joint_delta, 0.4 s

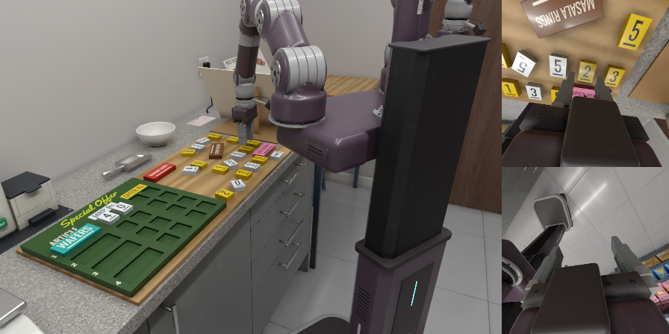R joints 82 -9 17 128 0 44 -82, 97 -433 1222, 0 0 -100, 0 -100 0, 94. L joints -15 52 19 80 0 29 47, 490 70 975, -1 0 -100, 52 -85 -1, 41. Torso joints 883. Base. Camera -610 729 1493, 76 -47 -44, -53 -85 -2

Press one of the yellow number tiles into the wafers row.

R500501500500500500500500 L500502500498507495490500 B500500500
